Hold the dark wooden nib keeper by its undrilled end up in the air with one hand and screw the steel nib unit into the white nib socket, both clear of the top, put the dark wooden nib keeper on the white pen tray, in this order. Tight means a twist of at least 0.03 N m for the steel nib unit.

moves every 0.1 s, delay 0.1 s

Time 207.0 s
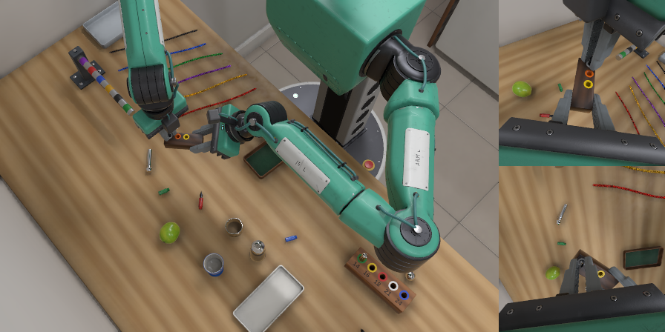C566 R447757383501600500579499561018e439670471 L461762380424565506508500600031e568725311

hold
R500499502500497500500
R501499502500482500500
R501499501500464500500
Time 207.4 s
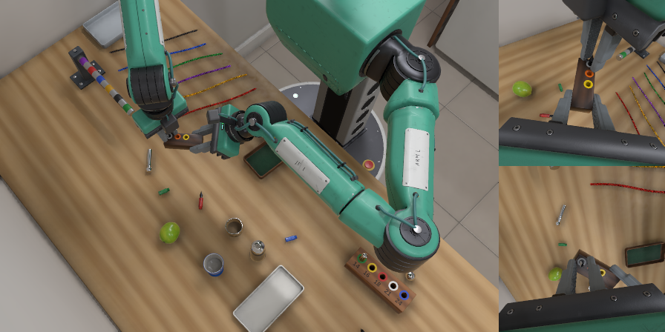C566 R447757384501600501573499568018e438671471 L461762380424565506508500600031e568725311

R500500501500452499500
R500500501500447499500
R500500501499445499500e484519501
R501499501499444499500
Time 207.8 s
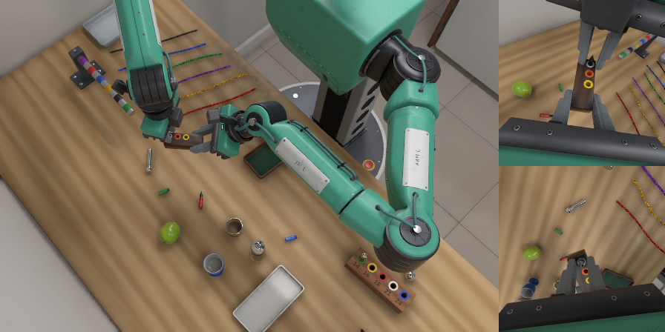C566 R447757383501600501506499600018e430679472 L461762380424565506508500600031e568725311

R501499501499444500500
R501499501499444500500
R500499502500445499500
R501499501500445499500
